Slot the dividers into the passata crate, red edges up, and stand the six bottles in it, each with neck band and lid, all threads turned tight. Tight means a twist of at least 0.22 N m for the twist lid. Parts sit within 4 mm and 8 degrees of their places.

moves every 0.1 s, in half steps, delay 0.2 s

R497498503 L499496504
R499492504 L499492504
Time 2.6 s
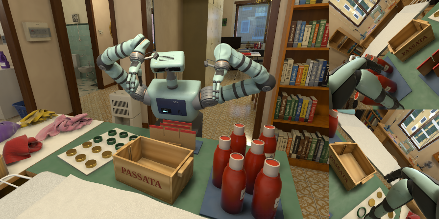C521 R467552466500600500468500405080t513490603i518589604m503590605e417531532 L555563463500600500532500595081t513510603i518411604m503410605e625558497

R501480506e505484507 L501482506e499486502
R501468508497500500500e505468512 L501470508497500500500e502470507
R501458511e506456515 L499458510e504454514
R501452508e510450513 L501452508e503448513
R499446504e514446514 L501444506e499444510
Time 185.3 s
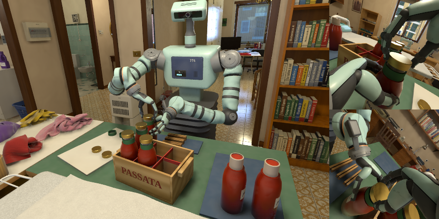C521 R479582456501600500592499462036t508516604i521564605m504566605e431566524 L480598455413543477475500597059t512495605i518426605m503423605e582603495

Rt515532489i496475493m500489498
R502496501t514533488i496474492
Rt511527492i497480495m500491498 Lt506460490i499527496m500515498
Rt504509499i498493499m500497499 Lt506459490i499528496
Rt499500500i500501500m500501500
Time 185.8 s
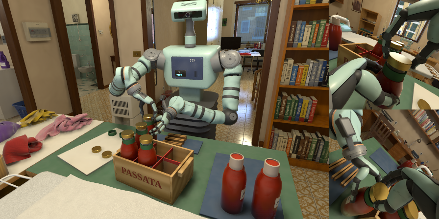C521 R479582455501600500589499455037t509516604i521565605m504565605e431567525 L480598455412543478475500597059t512495605i518426605m504423605e582603495

R502494501t500499500m500501500 Lt506460491i499527496
Rt501499500i500502500m500502500 Lt506461491m501514498
Rt501498500i500502500m500502500
R502492504t502494500i500505500m500505500 Lt505462492i500526497
R502478504t503490500i498510500m500508500
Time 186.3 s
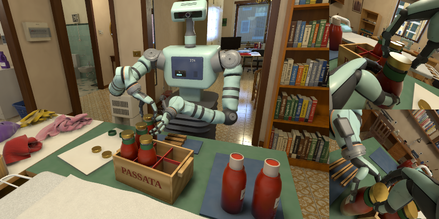C521 R479582455500600500589500454041t508513604i521567605m504568606e431567525 L480598455413543477474500597059t513495605i517426605m503423605e582603496

R500462503t503493500i497507500m500506500 Lt504460491i500527496
R496456507500494500500t503497500i497502500m500502500 Lt504459490i499528495m501515498
R489458517500484500500i498497500m500498500
R473478532500466500500
R457498545500452500500
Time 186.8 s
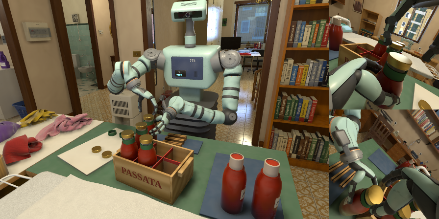C521 R478575456500600500589500455057t511505604i518575606m504575606e430563524 L480598455413543476474500597058t513495605i517426605m503423605e582603496

R450516554502442501500t500501500e468482526
R444528560502434501500 L502492501
R442532563502430501500 L502478501t504460491i500527496m501514498
R442532563500430500500 L504464501t504461491i500526496
R442532563502432501500 L511458499t506462492i500525497
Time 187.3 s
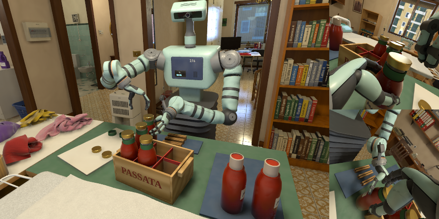C521 R466577468500600500600500501054t512506604i518573606m504573606e422557530 L480598455413543476474500597058t512495605i517426605m503424605e582603496

R442532563502432501500 L521452494t506463493i500524497m501513499e502494488
R443534562502432501500 L537440484t506464493e511490481
R447540560500432503500 L549428476t506464493e515490479
R452556554500440503500 L562418469e518488476
R460574545502452501500 L566412464499498502500e516486472
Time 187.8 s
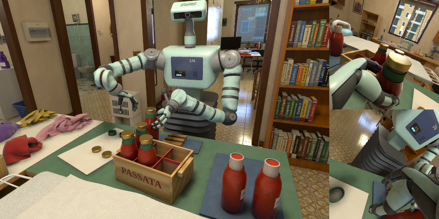C521 R449586485500600499579500561054t512506604i518573606m504573606e414546538 L484587453413543477474500597059t511495605i517426605m503423605e582602494

R474586531502468501500 L556420458t507463492e510482466
R487588518502482501500 L538436451e504478461
R495570509 L514456436e499472455
R499546504499498502500 L493474427t506459490i499527496m500515498e496468452
R503522503 L482484422t506458490i499528496e492464454
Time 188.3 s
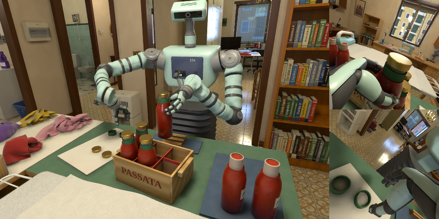C521 R440607495500600500550500587054t512506604i518573606m504573606e413547540 L498567442413543476474500596059t512495605i518426605m503423605e585598486

L476490425e489464460
L482494443499498502500t506459490i500527496e490472468
L488494464t506460491i500526496m501514498e493482481
L496494483e495490491
Lt506461491e498496496
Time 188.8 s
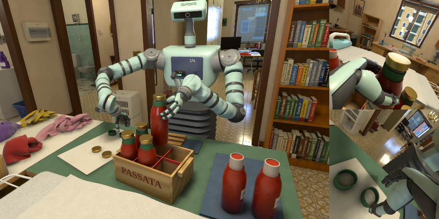C521 R440614495500600500549500587054t512506604i518573606m504573606e413551540 L493565422413543476473500596058t512495605i517426605m502423605e583589475

hold
Lt506462492i500525497
hold
hold
Lt506459490i500527496
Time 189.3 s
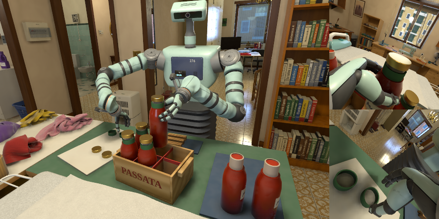C521 R440614495500600500549500587054t512506604i518573606m504573606e413551540 L492565419413542475473500596058t512495605i517426605m502423605e582588474

L505494504
Lt506458489i500528495m502515498
hold
Lt506460491i500527496m501514498
hold
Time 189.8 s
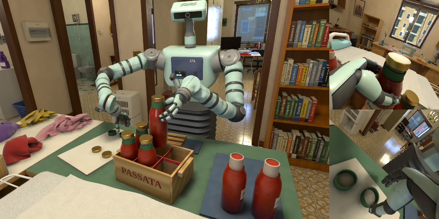C521 R440614495500600500549500587054t512506604i518573606m504573606e413551540 L492565419413542475473500596058t512495605i517426605m502423605e583588474

L503502503t505463492i500525496m501513498
L502518504501500496500t505463493i500524497
L502528504t505464493
L505528504500500497500i500523497
L505520504
